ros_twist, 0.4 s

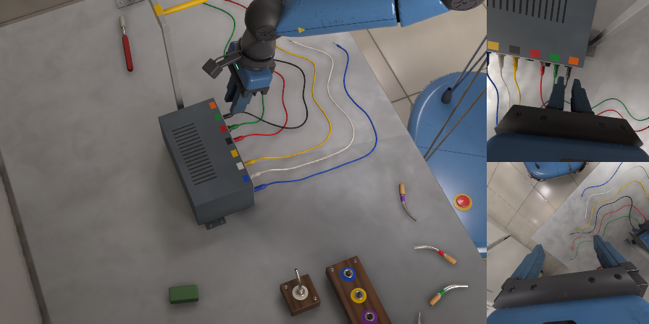R 522 32 284, 0 0 -100, 0 100 0, 94. L 612 325 73, 25 17 -95, 55 -84 0, 17. Base. Camera 383 1136 1360, 13 -47 -88, -98 -20 -4

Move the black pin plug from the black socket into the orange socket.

right_twist: {linear: {x: 0.000, y: 0.000, z: 0.000}, angular: {x: 0.00, y: 0.00, z: 0.00}}
right_gripper: {position: 0.094}
left_twist: {linear: {x: -0.095, y: -0.060, z: 0.126}, angular: {x: 0.11, y: -0.19, z: 0.00}}
left_gripper: {position: 0.057}
cmd_vel: {linear: {x: 0.000, y: 0.000}, angular: {z: 0.000}}
